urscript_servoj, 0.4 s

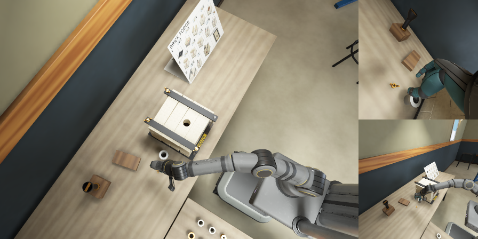R joints -11 59 33 55 -54 42 42, 641 271 137, -1 0 -100, 98 18 -1, 20, tips 12 17 104, 12 63 105, 6 36 62. Torso joints 580. Base. Camera 523 282 1243, 14 -23 -96, -86 -51 0
servoj([-0.1848, 1.0344, 0.5766, 0.9600, -0.9405, 0.7407, 0.7326])
rq_move(192)
set_thumb([0.012, 0.017, 0.104])
set_index([0.012, 0.063, 0.105])
set_middle([0.006, 0.036, 0.062])
set_torso([0.580])
set_base([0.000, 0.000, 0.0000])

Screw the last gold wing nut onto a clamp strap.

servoj([-0.2546, 1.3150, 0.5541, 0.7573, -1.0348, 0.6361, 0.7434])
rq_move(191)
set_index([0.012, 0.062, 0.105])
set_torso([0.582])
set_base([0.000, 0.000, 0.0002])
